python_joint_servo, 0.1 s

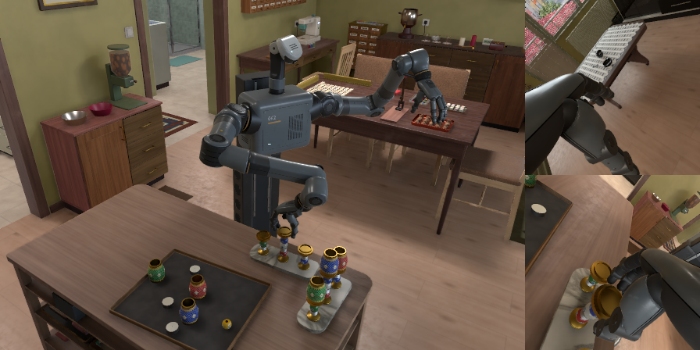R joints 77 59 -80 103 113 -106 -139, 468 -205 148, 0 0 -100, -94 -33 0, 58, tips 17 9 124, 27 83 125, 6 84 125, -13 40 66. L joints 0 76 47 120 85 -104 20, 423 462 449, 0 0 -100, -100 0 0, 96, tips 17 13 122, 29 -106 123, 6 -107 125, -18 -107 121. Torso joints 678. Camera 1442 -857 1020, -76 43 -49, 49 87 2
right.servo_j([1.337, 1.022, -1.403, 1.794, 1.973, -1.854, -2.419])
right.gripper.move(0.058)
right.move_thumb(0.017, 0.009, 0.124)
right.move_index(0.027, 0.083, 0.125)
right.move_middle(0.006, 0.084, 0.125)
right.move_ring(-0.013, 0.040, 0.066)
left.servo_j([0.008, 1.334, 0.820, 2.095, 1.486, -1.810, 0.357])
left.gripper.move(0.096)
left.move_thumb(0.017, 0.013, 0.122)
left.move_index(0.029, -0.106, 0.123)
left.move_middle(0.006, -0.107, 0.125)
left.move_ring(-0.018, -0.107, 0.121)
torso.move(0.678)

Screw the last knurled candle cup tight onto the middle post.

right.servo_j([1.331, 1.026, -1.398, 1.789, 1.987, -1.842, -2.387])
right.gripper.move(0.049)
right.move_thumb(0.017, 0.014, 0.124)
right.move_index(0.027, 0.079, 0.125)
right.move_middle(0.006, 0.079, 0.125)
